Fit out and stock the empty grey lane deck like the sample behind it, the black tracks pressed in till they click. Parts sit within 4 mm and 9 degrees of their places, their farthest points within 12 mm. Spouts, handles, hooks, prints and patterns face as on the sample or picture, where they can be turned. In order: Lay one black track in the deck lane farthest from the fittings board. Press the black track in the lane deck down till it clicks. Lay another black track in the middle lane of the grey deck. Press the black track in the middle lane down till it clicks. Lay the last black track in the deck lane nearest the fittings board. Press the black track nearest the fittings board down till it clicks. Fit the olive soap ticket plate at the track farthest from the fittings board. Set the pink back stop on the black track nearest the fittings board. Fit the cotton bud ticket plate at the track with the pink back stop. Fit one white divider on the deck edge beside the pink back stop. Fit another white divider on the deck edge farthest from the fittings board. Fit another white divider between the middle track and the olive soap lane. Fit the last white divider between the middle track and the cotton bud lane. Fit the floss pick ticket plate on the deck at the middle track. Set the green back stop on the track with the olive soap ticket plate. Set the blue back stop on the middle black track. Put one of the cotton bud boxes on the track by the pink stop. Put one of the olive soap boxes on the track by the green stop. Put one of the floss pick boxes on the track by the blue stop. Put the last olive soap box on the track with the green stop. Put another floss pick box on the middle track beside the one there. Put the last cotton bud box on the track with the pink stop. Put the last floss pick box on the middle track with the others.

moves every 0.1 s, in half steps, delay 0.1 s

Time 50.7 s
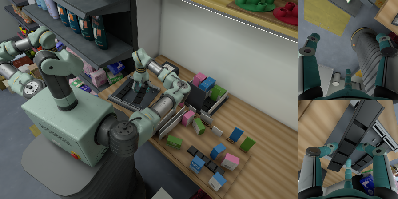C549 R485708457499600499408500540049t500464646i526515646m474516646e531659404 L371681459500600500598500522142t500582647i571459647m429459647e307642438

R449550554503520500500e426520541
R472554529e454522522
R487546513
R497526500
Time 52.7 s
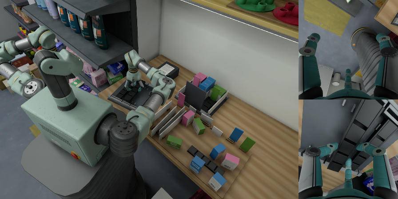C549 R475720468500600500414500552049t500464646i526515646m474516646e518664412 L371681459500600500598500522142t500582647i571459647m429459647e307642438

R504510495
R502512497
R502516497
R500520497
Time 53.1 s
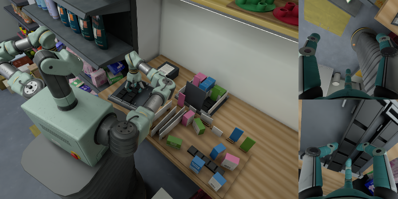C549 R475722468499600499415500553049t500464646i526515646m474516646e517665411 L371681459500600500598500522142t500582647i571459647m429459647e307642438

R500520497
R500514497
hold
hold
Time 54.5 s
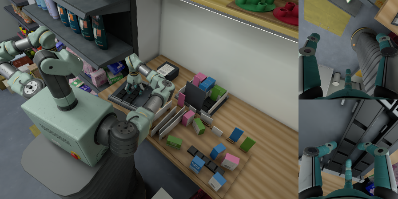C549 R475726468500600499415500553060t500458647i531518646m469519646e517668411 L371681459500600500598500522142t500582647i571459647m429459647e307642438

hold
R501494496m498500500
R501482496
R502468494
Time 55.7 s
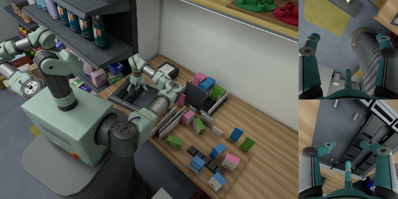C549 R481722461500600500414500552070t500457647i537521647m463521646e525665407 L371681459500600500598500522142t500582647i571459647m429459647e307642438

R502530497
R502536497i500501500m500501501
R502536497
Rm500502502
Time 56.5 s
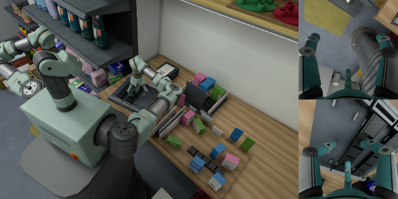C549 R481723461498600502414497551069t500457647i538520645m464520645e526668406 L371681459500600500598500522142t500582647i571459647m429459647e308642439

R504492495i498504503m499504503
R501484496i497504503m498504503
R499484494
Ri499500500m498502501
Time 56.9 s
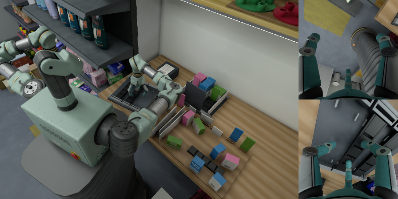C549 R481722461499600500414499552071t500457647i537524648m463523648e526666406 L371681460500600500598500522142t500582647i571459647m429459647e307642439

Ri500498498m500498498
Ri501497498
hold
R501498498m500499499
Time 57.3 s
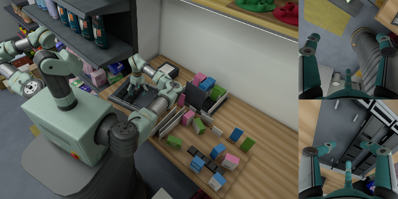C549 R481721461500600500414500551070t500457647i536522647m463522647e526665406 L371681459500600500598500522142t500582647i571459647m429459647e307642438

hold
hold
R500498500
hold
hold
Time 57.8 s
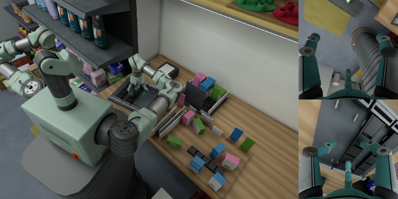C549 R481721461500600500414500552070t500457647i537521647m463521646e526665407 L371681459500600500598500522142t500582647i571459647m429459647e307642438

hold
R501482496
R506466489500498500500
R523456467500490500500
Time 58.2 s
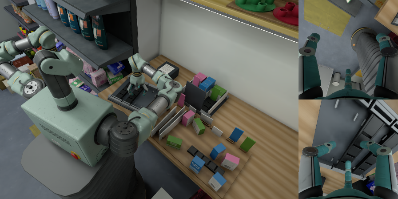C549 R481720461500600500414500551070t500457647i537521647m463521646e526665407 L371681459500600500598500522142t500582647i571459647m429459647e307642438

R543460440500480500500
R565466411500470500500
R577470393500466500500
R585472384500462500500
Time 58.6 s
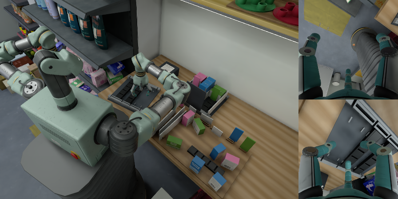C549 R488714452500600500409500541070t500457647i537521647m463521646e534660402 L371681459500600500598500522142t500582647i571459647m429459647e307642438

R586472382500462500500
R585472384500460500500
R583472382499460502500
R583470382497460500500
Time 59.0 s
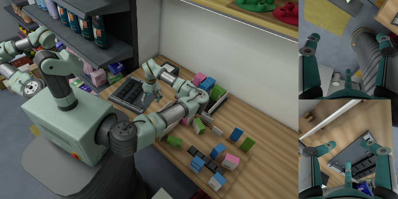C549 R502709433500600501402500520070t500457647i537521647m463521646e550657385 L371681459500600500598500522142t500582647i571459647m429459647e307642438

R586470382497460500500
R586472382498462499500
R586472382500462500500
R586472382500462500500
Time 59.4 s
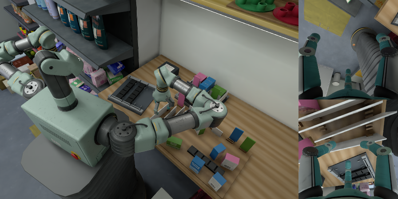C549 R516705414500600501400500497070t500457647i537521647m463521646e562651364 L371681459500600500598500522142t500582647i571459647m429459647e307642438

R585470384500460500500
R585472384498460499500
R583472382498460499500
R583472382498460499500
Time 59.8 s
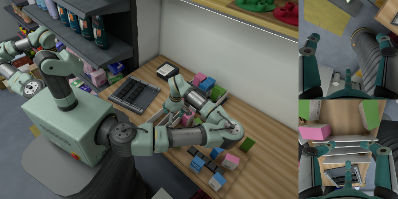C549 R531700394500600501403500475070t500457647i537521647m463521646e568646338 L371681459500600500598500522142t500582647i571459647m429459647e307642438

R585472384500460500500
R585472384500460500500
R585472384497460500500
R585470384498460499500
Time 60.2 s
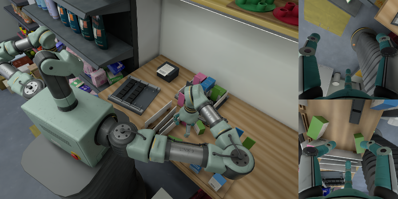C549 R545696375500600501411500454070t500457647i537521647m463521646e565644310 L371681459500600500598500522142t500582647i571459647m429459647e307642438

R584476385498460499500
R577498390500462500500
R567530403500466500500
R546572432498476499500
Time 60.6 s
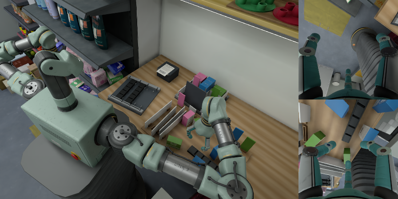C549 R559693357499600501424500435070t500457647i537521647m463521646e557645289 L372681459500600500598500522142t500582647i571459647m429459647e307642438

R524606463
R508616486e494510495
R500608497e501510506
R498582499e504510508
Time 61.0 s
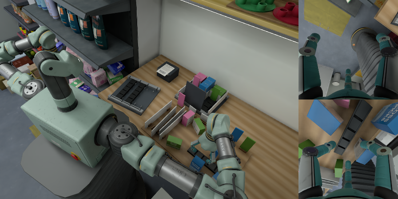C549 R564710350500600500429500429070t500457647i537521647m463521646e552646281 L372681459500600500598500522142t500582647i571459647m429459647e307642439

R498556499e504504508
R498530499e500502503
R498512499
hold
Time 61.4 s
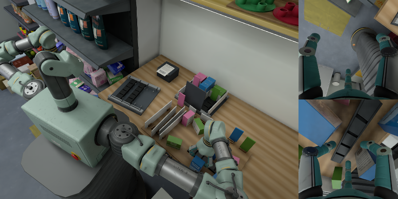C549 R564720350500600500429500430070t500457647i537521647m463521646e553647282 L372681459500600500598500522142t500582647i571459647m429459647e307642439

hold
R498498499
hold
hold
hold
R497498498
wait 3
R500510500500498500500
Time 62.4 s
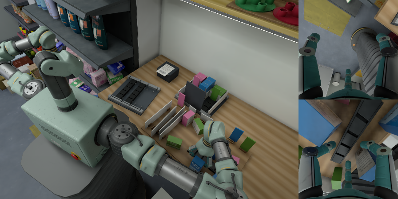C549 R563720350500600500429500430070t500457647i537521647m463521646e553647282 L372681459500600500598500522142t500582647i571459647m429459647e307642439

R503522502
R502530504
R500528503
R498520499
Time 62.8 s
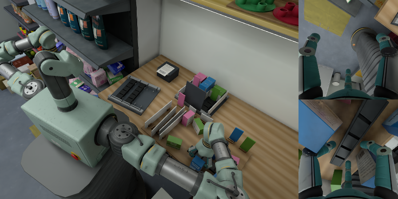C549 R564724351500600500430500429070t500457647i537521647m463521646e554647283 L372681459500600500598500522142t500582647i571459647m429459647e307642439

hold
hold
hold
hold
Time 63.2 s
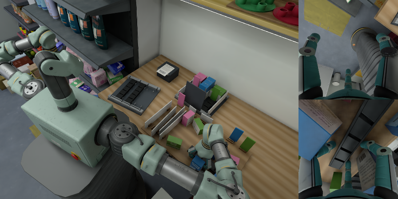C549 R564726350500600500430500429070t500457647i537521647m463521646e554648284 L372681459500600500598500522142t500582647i571459647m429459647e307642439

Rt500509500i492496500m507496500
Rt500512500i490494500m510494500
Rt500502500i498499500m502499500
Rt500504499i494496498m506497499
Rt500508497i490493496m510494497
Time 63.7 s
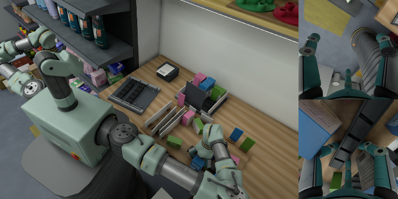C549 R564726350500600500430500429057t500464647i531518647m469518647e554648284 L372681459500600500598500522142t500582647i571459647m429459647e307642438

Rt500511497i487492496m513492496
R500488500i490493497m509494497
R500472500t500512497i490492497m507494498
R500448500i492492497
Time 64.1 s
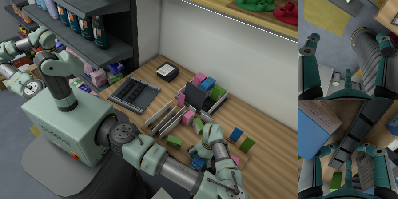C549 R564726350500600500430500429049t500465646i526517646m474517645e554648284 L372681459500600500598500522142t500582647i571459647m429459647e307642439

R498424499m506493498
R493400505502502501500t500511497i493491497
R486384517500506500500
R470394540500514500500
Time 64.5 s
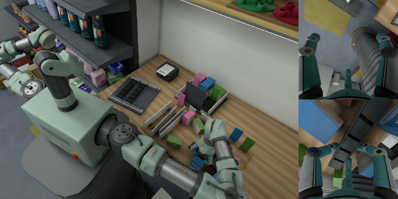C549 R564715351500600500429500429048t500465646i525517646m475516645e553647282 L372681459500600500598500522142t500582647i571459647m429459647e307642439

R452426574500524500500i494490497m505492498
R434462599500534500500
R425488614500540500500
R422498617500540500500e553490636 Le500500500
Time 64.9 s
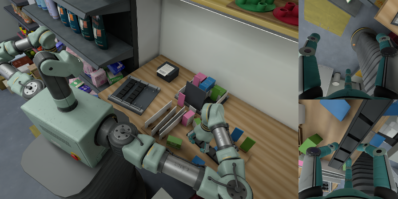C549 R557702361500600501422500438048t500464647i526516646m475516645e558645290 L372681459500600500598500522142t500582647i571459647m429459647e307642439

R421502619500540500500e546488644
R422500617500542500500i494490497m504492498
R421500616502542501500
R421502616502542501500
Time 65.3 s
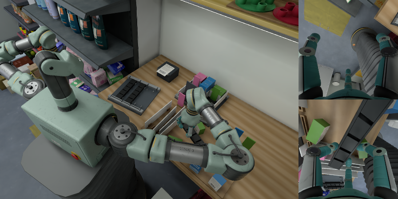C549 R545702381500600500410500457048t500464647i526516646m475516645e566644314 L372681459500600500598500522142t500582647i571459647m429459647e307642438

R422502617502542501500
R422502617502542501500i495490497m503492498
R422502617500542500500
R422500617500542500500
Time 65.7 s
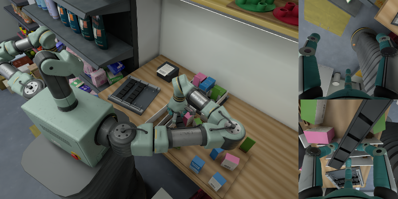C549 R532703400500600500402500480048t500464647i526516646m474515645e567645340 L371681459500600500598500522142t500582647i571459647m429459647e307642438

R422500617500542500500
R422500617502542501500
R422502617502542501500i496490498m502492499
R422502617503542500500
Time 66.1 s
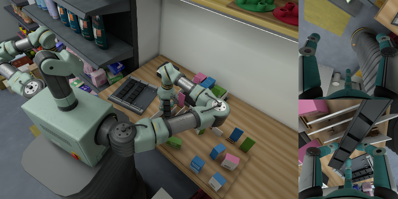C549 R519703420500600500400500504049t500464647i526515646m474515645e562647365 L371681459500600500598500522142t500582647i571459647m429459647e307642438

R424502616503540500500
R424502616501540498500
R424502616502540501500
R426508612502540501500
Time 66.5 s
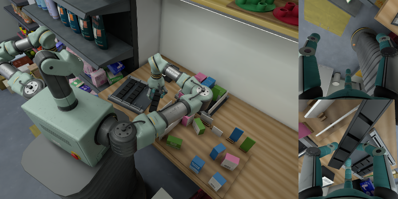C549 R506704440500600500404500528049t500464647i526515646m474515646e550650386 L371681459500600500598500522142t500582647i571459647m429459647e307642438

R431524606502538501500
R444544583500530500500
R465566551501520498500
R485572522
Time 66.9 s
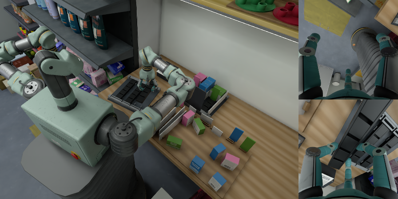C549 R494708459499600500412500548049t500464647i526515646m474515646e536653401 L371681459500600500598500522142t500582647i571459647m429459647e307642438

R498562503
R501540498
R501520496502500501500
R500506497
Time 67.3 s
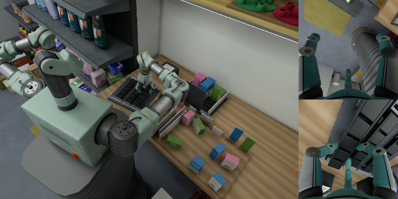C549 R492718462500600500414500552049t500464647i526515646m474515646e532660403 L371681459500600500598500522142t500582647i571459647m429459647e307642438

hold
hold
hold
hold
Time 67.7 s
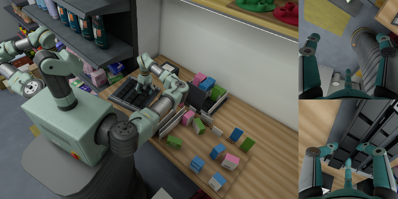C549 R492720462499600501414499552049t500464647i526515646m474515646e532661403 L371681459500600500598500522142t500582647i571459647m429459647e307642438

hold
R502496497
R504496495
hold
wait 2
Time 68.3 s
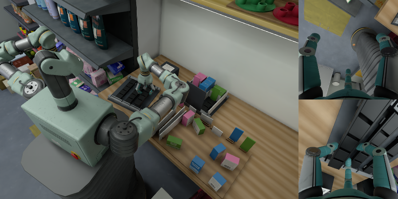C549 R493720462499600500414499552049t500464647i526515646m474515646e532661403 L371681459500600500598500522142t500582647i571459647m429459647e307642438

hold
R495500496500498497500
R492504494498498496500
R491508495
R495510496
R500514497
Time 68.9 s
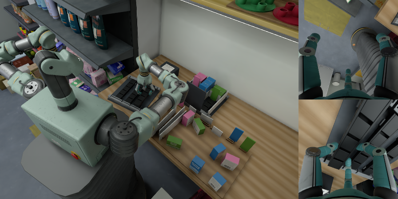C549 R492720461501600500414501551049t500464647i526515646m474515646e531661403 L371681459500600500598500522142t500582647i571459647m429459647e307642438

R500516497
R501520496
R500520497
R500514497
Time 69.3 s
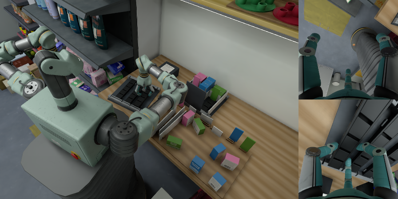C549 R491723461501600500414501551049t500464647i526515646m474515646e531663403 L371681459500600500598500522142t500582647i571459647m429459647e307642438

hold
hold
hold
Rt500510497i496494498m502495498
Rt500503499i499498499m500498499
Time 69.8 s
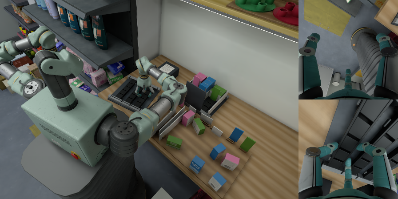C549 R491726461501600500414501551049t500463647i526515646m474515646e531664403 L371681459500600500598500522142t500582647i571459647m429459647e307642438

Rt500499500i501500500m499500500
Rt500498500i502501500m498501500
Rt500497500i503501500m497502500
Rt500497500i504502500m496502500
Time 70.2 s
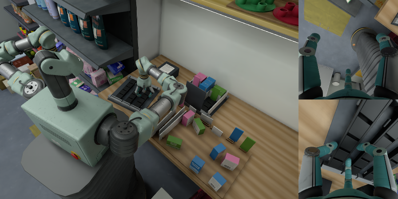C549 R491726461501600500414501551052t500461647i527516646m473516646e531664403 L371681459500600500598500522142t500582647i571459647m429459647e307642438

R502498497t500494500i509505501m491505501
Rt500497500
Rt500499500
Rt500501500
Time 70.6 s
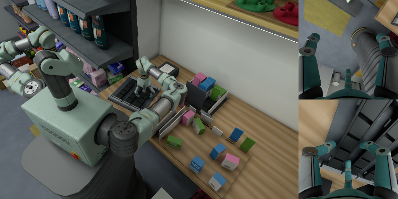C549 R492726461501600500414501551068t500456647i535521647m465520647e531664403 L371681459500600500598500522142t500582647i571459647m429459647e307642438

R500494497m498501500
R500482497
R501466496
R507462482
R515466468
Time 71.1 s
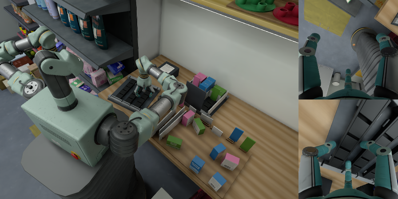C549 R491724461501600499414501551070t500457647i536521647m463521647e531663403 L371681459500600500598500522142t500582647i571459647m429459647e307642438

R520480452500500503500
R524490447
R519504457500502503500
R512516472
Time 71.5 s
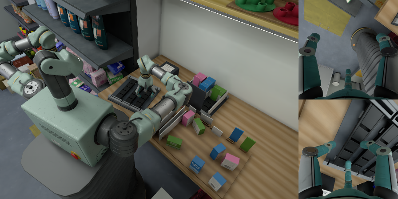C549 R494720456501600500414500551070t500457647i536521647m463522647e537661399 L371681459500600500598500522142t500582647i571459647m429459647e307642438

R504526485
R501530493
R500530497
R502536497
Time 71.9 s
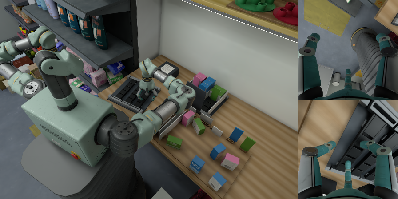C549 R495722452500600500414500551069t500457647i537521646m463521646e539663396 L371681459500600500598500522142t500582647i571459647m429459647e307642438

R504536495498500499500i501502501
hold
Ri501503502m501503502
R504530495
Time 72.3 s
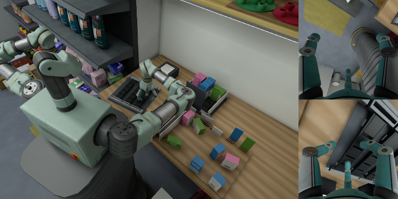C549 R495723453498600502414498551069t500457647i537520645m463520645e539665396 L371681459500600500598500522142t500582647i571459647m429459647e307642439

R502518494i501504503
R502504494i500504503m500504503
R502492494
R499484494i500504503
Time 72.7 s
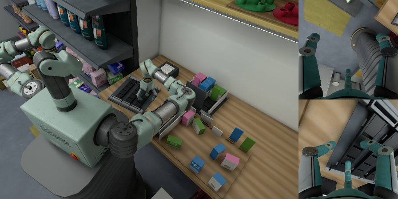C549 R496723453498600501414498551069t500457647i537521646m463521646e539664396 L371681459500600500598500522142t500582647i571459647m429459647e308642439

R499484494
Ri500500501
Ri499498499m500499499
Ri499497498m500498499
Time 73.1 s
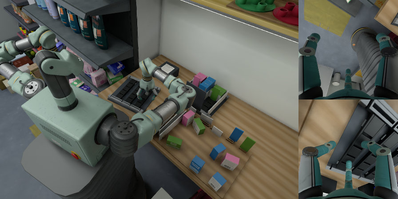C549 R496721452500600500414500551072t500457647i538524649m463524648e539662396 L371681459500600500598500522142t500582647i571459647m429459647e307642438

Ri500498498
hold
hold
hold
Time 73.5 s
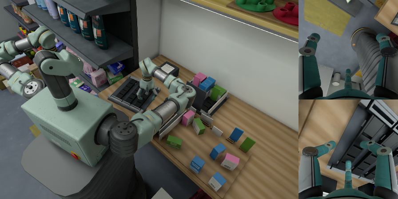C549 R496721452500600500414500551070t500457647i537521647m463522647e539662396 L371681459500600500598500522142t500582647i571459647m429459647e307642438

R498496499
hold
hold
hold
R502482497t500505500i497498500m504497500
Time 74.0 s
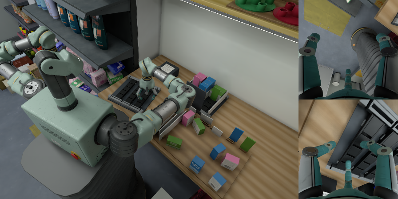C549 R495720452500600500414500551070t500457647i537521646m463522647e539662397 L371681459500600500598500522142t500582647i571459647m429459647e307642438

R505462494t500512500i490494501m511493500
R515434481500504500500t500512500i490494501
R527420466500508500500t500513500i489494500m511493500
R553424440500514500500t500513500i488493500m511493500
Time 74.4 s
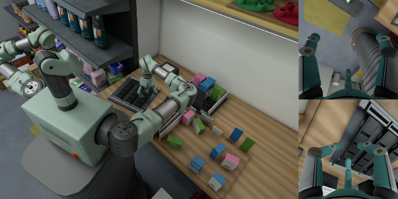C549 R497714451500600500415500552049t500468647i529516647m473516647e540659396 L371681459500600500598500522142t500582647i571459647m429459647e307642438

R574440416500520500500t500503499i496498499m504498499
R591462398500524500500t500506498i491495497m509495497
R597478391500526500500t500501499i498499499m502499499
R600488388500526500500t500505499i495497498m505497498
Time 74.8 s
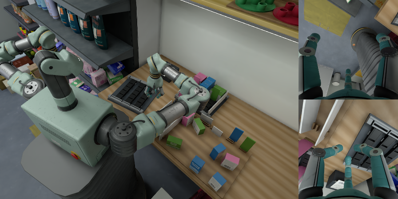C549 R509705438500600501421500561028t500477646i519511646m482510646e550653385 L371681459500600500598500522142t500582647i571459647m429459647e307642438

R598492386499526502500t500507498i492496497m508496497
R598492386500526500500t500509497i489494495m511494495
R598492389500526500500t500497502i503502502m498502502
R605492394498528499500t500499501i501500501m499500501
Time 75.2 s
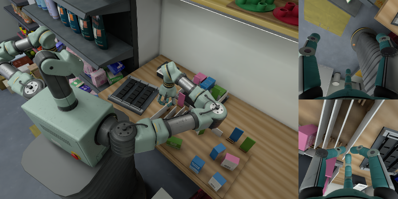C549 R525704420500600501431499573010t500485644i511507642m490506642e562653363 L371681459500600500598500522142t500582647i571459647m429459647e307642438

R611492402498528499500t500496503i506503504m493504504
R622490421498528499500
R631490441500528500500
R639490470500526500500
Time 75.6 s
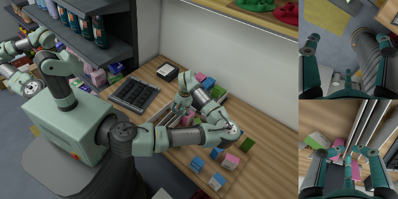C549 R544702405500600500444500583022t500481647i517509646m484509646e567651341 L371681459500600500598500522142t500582647i571459647m429459647e307642438

R644492492500526500500
R644494512500524500500
R639500521498522499500
R616520521498518499500
